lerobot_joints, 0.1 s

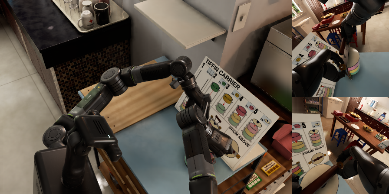R joints 136 17 -94 85 -102 102 -59, 613 -64 197, 24 17 -95, 60 -80 1, 17, tips 14 30 124, 24 60 125, 6 64 126, -10 41 57, -22 41 51. L joints 118 30 -70 71 112 -82 -2, 596 81 196, -23 -18 -96, -60 80 0, 18, tips 16 -29 124, 24 -63 126, 6 -61 124, -10 -41 57, -22 -41 51. Torso joints 116. Base. Camera 111 -484 1088, 30 62 -73, 90 -43 1
{"right_j1.pos": 136.2, "right_j2.pos": 16.5, "right_j3.pos": -94.3, "right_j4.pos": 85.3, "right_j5.pos": -102.4, "right_j6.pos": 102.3, "right_j7.pos": -58.7, "right_grip.pos": 18, "right_thumb_x.pos": 13.9, "right_thumb_y.pos": 29.7, "right_thumb_z.pos": 123.7, "right_index_x.pos": 23.9, "right_index_y.pos": 59.7, "right_index_z.pos": 125.1, "right_middle_x.pos": 6.4, "right_middle_y.pos": 64.2, "right_middle_z.pos": 125.7, "right_ring_x.pos": -9.6, "right_ring_y.pos": 41.0, "right_ring_z.pos": 57.0, "right_little_x.pos": -21.6, "right_little_y.pos": 41.1, "right_little_z.pos": 51.3, "left_j1.pos": 117.7, "left_j2.pos": 30.4, "left_j3.pos": -70.5, "left_j4.pos": 70.5, "left_j5.pos": 111.7, "left_j6.pos": -81.9, "left_j7.pos": -1.8, "left_grip.pos": 19, "left_thumb_x.pos": 16.0, "left_thumb_y.pos": -29.2, "left_thumb_z.pos": 123.9, "left_index_x.pos": 24.4, "left_index_y.pos": -63.1, "left_index_z.pos": 125.9, "left_middle_x.pos": 5.6, "left_middle_y.pos": -61.3, "left_middle_z.pos": 124.3, "left_ring_x.pos": -10.1, "left_ring_y.pos": -41.3, "left_ring_z.pos": 56.9, "left_little_x.pos": -21.6, "left_little_y.pos": -41.1, "left_little_z.pos": 51.3, "t1.pos": 116.0, "forward.pos": 0.0, "left.pos": 0.0, "turn_left.pos": 0.0}

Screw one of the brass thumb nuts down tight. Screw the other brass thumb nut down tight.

{"right_j1.pos": 136.6, "right_j2.pos": 15.9, "right_j3.pos": -94.5, "right_j4.pos": 84.6, "right_j5.pos": -101.7, "right_j6.pos": 103.1, "right_j7.pos": -57.9, "right_grip.pos": 3, "right_thumb_x.pos": 16.4, "right_thumb_y.pos": 43.7, "right_thumb_z.pos": 119.7, "right_index_x.pos": 22.7, "right_index_y.pos": 54.0, "right_index_z.pos": 123.0, "right_middle_x.pos": 5.9, "right_middle_y.pos": 55.5, "right_middle_z.pos": 122.3, "right_ring_x.pos": -10.1, "right_ring_y.pos": 41.5, "right_ring_z.pos": 56.5, "right_little_x.pos": -21.5, "right_little_y.pos": 42.0, "right_little_z.pos": 50.4, "left_j1.pos": 117.6, "left_j2.pos": 30.2, "left_j3.pos": -70.3, "left_j4.pos": 69.9, "left_j5.pos": 112.6, "left_j6.pos": -82.3, "left_j7.pos": -3.3, "left_grip.pos": 3, "left_thumb_x.pos": 16.2, "left_thumb_y.pos": -42.8, "left_thumb_z.pos": 119.8, "left_index_x.pos": 22.4, "left_index_y.pos": -53.4, "left_index_z.pos": 122.8, "left_middle_x.pos": 5.8, "left_middle_y.pos": -57.3, "left_middle_z.pos": 122.9, "left_ring_x.pos": -10.0, "left_ring_y.pos": -42.2, "left_ring_z.pos": 55.9, "left_little_x.pos": -21.4, "left_little_y.pos": -41.6, "left_little_z.pos": 50.7, "t1.pos": 115.8, "forward.pos": 0.2, "left.pos": 0.0, "turn_left.pos": 0.0}
